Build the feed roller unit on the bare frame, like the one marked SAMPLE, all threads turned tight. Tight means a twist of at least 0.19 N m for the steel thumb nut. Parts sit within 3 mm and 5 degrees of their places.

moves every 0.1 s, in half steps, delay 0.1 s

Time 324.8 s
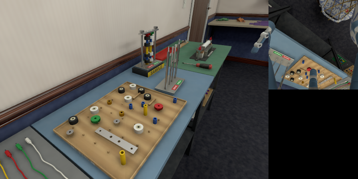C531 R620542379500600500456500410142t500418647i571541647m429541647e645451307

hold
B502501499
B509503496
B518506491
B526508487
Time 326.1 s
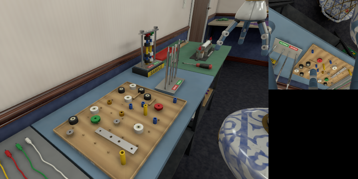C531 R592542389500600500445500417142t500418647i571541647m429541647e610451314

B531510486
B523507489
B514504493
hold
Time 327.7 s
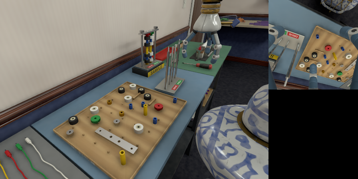C531 R561551393501600500433501426110t500435647i553531647m447531647e584451325

R412534498500516503500t500508500i490494500m510494500
R412534498500518503500t500508500i490494500m510494500
R413534500501518502500t500508500i490494500m510494500
R412534498501516502500t500508500i489494500m511494500
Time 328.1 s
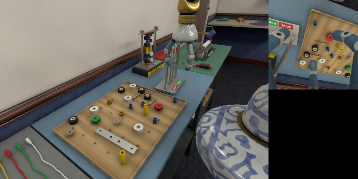C531 R542558394501600500424500435084t500444647i541524647m459524647e571452331

R412534498500516503500t500509500i489494500m511494500
R413534500500516503500t500511500i489494500m511494500
R413534500501518502500t500512500i490494500m510494500
R410534499501518502500t500512500i495497500m505497500
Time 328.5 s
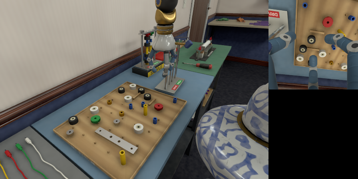C531 R520567394500600500416500446054t500458647i527516647m473516647e557457336

R413534500501516502500t500512500i496498500m504498500
R413534500500516500500t500506499i498499499m502499499e432538508
R413534500500518503500t500507498i489493496m511493496e432542505
R413536500500516503500t500502500i499500500m501500500
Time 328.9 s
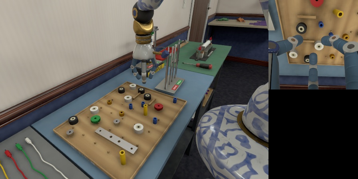C531 R501575394501600500410501457037t500470646i522513646m478513646e542464339

R414534501501516502500t500503501i502501501m498501501
R414536501501518502500t500500501i502501501m498501501
R413536500501516502500t500509497i489494495m511494495
R416536500501514502500t500502500i501501500m499501500
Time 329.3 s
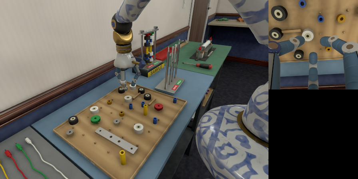C531 R482583394501600500405501469032t500473647i520511646m480511646e528475341

R418536500501514502500
R426536500500512503500
R441532501
R460526502501502502500
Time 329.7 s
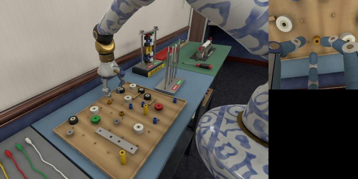C531 R465591393501600499402501478032t500475647i520512646m480512646e517488343

R478514501
hold
hold
R501498502
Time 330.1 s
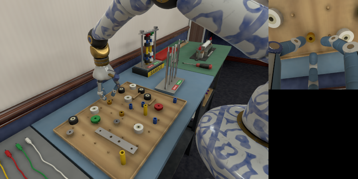C531 R461593394500600500402500478033t500475647i521512646m479512646e514494344

hold
hold
hold
R501498502
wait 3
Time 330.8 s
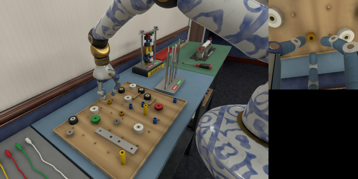C531 R461593394500600500402500478033t500475647i521512646m479512646e514493344

R501520504
R504538509
R503546508
R501542502
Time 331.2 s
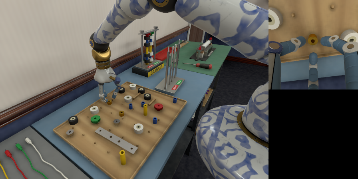C531 R462598395500600500402500478033t500475647i521512646m479512646e513496345

R500526500
hold
hold
hold
Rt500503500i499499500m502499500
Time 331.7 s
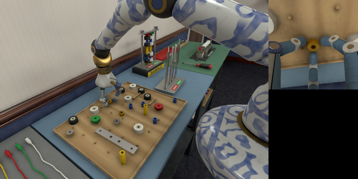C531 R462603395500600500402500478033t500475647i521512646m479512646e512499346

Rt500505500i497498500m503498500
Rt500505500m503498500
Rt500505500i496498500m504498500
Rt500505500i496498500m504498500
Rt500505500i496498500m504498500
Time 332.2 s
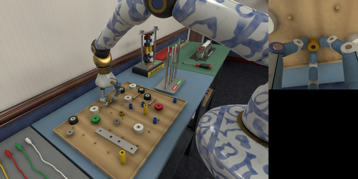C531 R462603395500600500402500478024t500481647i518511646m482511646e512499346

Rt500503500i496498500m504498500
Rt500499500i501500500m504497500
Rt500503498i497497498m503498498
Rt500507497i492495496m507496496
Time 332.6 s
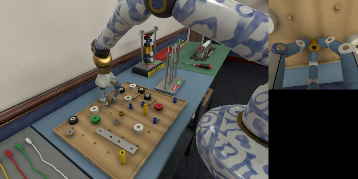C531 R462603395500600500402500478019t500483647i516510647m486508647e512499346

R503496500t500508497m506497496
R504478502
R509456506e512474489
R527436513500498500500t500505498m506496497
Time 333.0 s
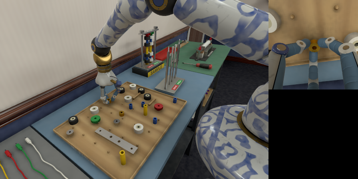C531 R462601395500600500402500478017t500485646i515509646m486508646e513497346

R545424521500496500500
R557418527500496500500
R561420529500496500500t500507497i491494496m508496496
R564422530499494498500t500508496i490493495m509495495
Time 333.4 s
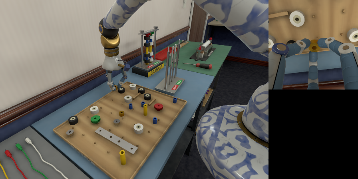C531 R473584400499600500403499476017t500485647i515509646m486508646e520486345

R565424531499494498500m510495495
R566428533499496498500
R569432533499494498500
R572434534500494500500e542466499
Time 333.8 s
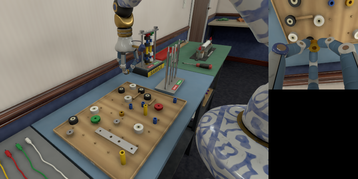C531 R487568407499600500404499472016t500486646i515509646m486508646e531475346

R574436537502496499500
R576440536500494497500
R578444539499494498500
R581450540500496500500
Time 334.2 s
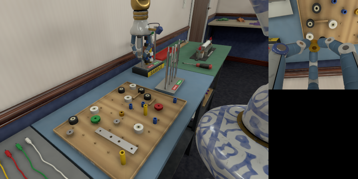C531 R504554414500600500405500468016t500486646i515509646m486508646e541467346

R584452540500496500500t500506497i491494495m508496496
R587458540499494498500i493495496m506497497
R588468542499494498500
R588476542500494500500t500505498
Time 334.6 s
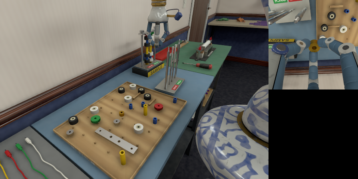C531 R523544423500600500407499464016t500485646i515509646m486508646e550463348

R585484542502496499500
R569494533
R548502524
R524502512
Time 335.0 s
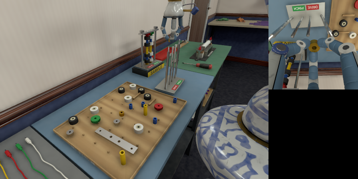C531 R539542430500600500408500462016t500485646i515509646m486508646e556462352

R508500504
hold
hold
hold
hold
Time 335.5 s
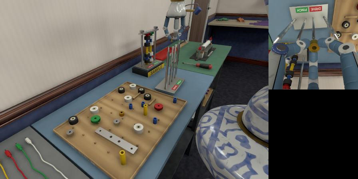C531 R541542431500600500407500462016t500485646i515509646m486508646e556463353

R499500498
hold
R499500498
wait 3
R501516502
R503532500
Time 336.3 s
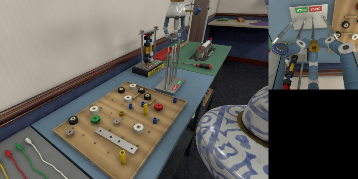C531 R541543431500600500407500462016t500485646i515509646m486508646e556462353

R501532502
R501526502e489506505
R500534500e488508507
R499548498i492496497m505497498e487510509
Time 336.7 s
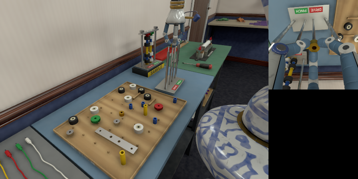C531 R542550431500600500407500462016t500485646i515509646m486508646e555464354

R499568498
R500582500t500507497i491496496m507496497
R500574500t500508496i491495495m509496496
R500552500t500509496i490494495
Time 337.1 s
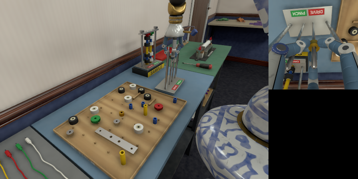C531 R541565431500600500407500462016t500485646i514509646m485508646e552467358

R499526498m510496496
R499508498t500507497i492495496m508496497
Rt500506497i493495496m507497497
Rm506497497
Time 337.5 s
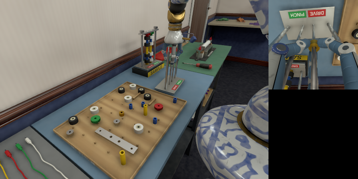C531 R542570431500600500407500462016t500485646i514509646m486508646e551469360

Rt500505498i495497497m505498497
R500498500t500502499i498499499m502499499
Rt500499500i500501500m500501500
R500496500i501501500m499501500
